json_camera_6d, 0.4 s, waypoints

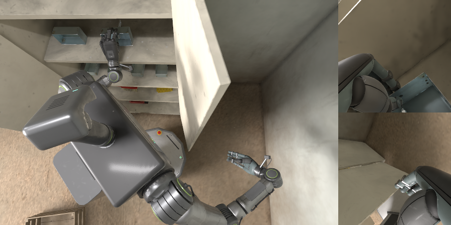R 369 267 1053, -92 -17 35, 37 -7 93, 114, tips 18 -13 147, 25 124 148, 5 125 149, -15 125 145, -33 123 122. L -304 -455 979, -1 -94 34, 7 34 94, 0, tips 18 -48 148, 27 -62 149, 7 -63 148, -12 -48 72, -25 -48 65. Camera 1994, -8 -27 -96
{"right": {"position": [0.369, 0.267, 1.053], "rotation": [0.133, -0.983, -0.128, 0.369, -0.071, 0.927], "gripper": 0.114, "thumb": [0.018, -0.013, 0.147], "index": [0.025, 0.124, 0.148], "middle": [0.005, 0.125, 0.149], "ring": [-0.015, 0.125, 0.145], "little": [-0.033, 0.123, 0.122]}, "left": {"position": [-0.304, -0.455, 0.979], "rotation": [0.998, -0.028, -0.062, 0.068, 0.342, 0.937], "gripper": 0.000, "thumb": [0.018, -0.048, 0.148], "index": [0.027, -0.062, 0.149], "middle": [0.007, -0.063, 0.148], "ring": [-0.012, -0.048, 0.072], "little": [-0.025, -0.048, 0.065]}}

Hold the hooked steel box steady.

{"right": {"position": [0.358, 0.273, 1.067], "rotation": [0.175, -0.977, -0.123, 0.338, -0.058, 0.939], "gripper": 0.114, "thumb": [0.018, -0.013, 0.147], "index": [0.025, 0.124, 0.148], "middle": [0.005, 0.125, 0.149], "ring": [-0.015, 0.125, 0.145], "little": [-0.033, 0.123, 0.122]}, "left": {"position": [-0.307, -0.424, 0.939], "rotation": [0.996, 0.034, -0.087, 0.075, 0.264, 0.962], "gripper": 0.000, "thumb": [0.020, -0.070, 0.138], "index": [0.025, -0.051, 0.144], "middle": [0.006, -0.053, 0.143], "ring": [-0.012, -0.049, 0.068], "little": [-0.025, -0.049, 0.061]}}
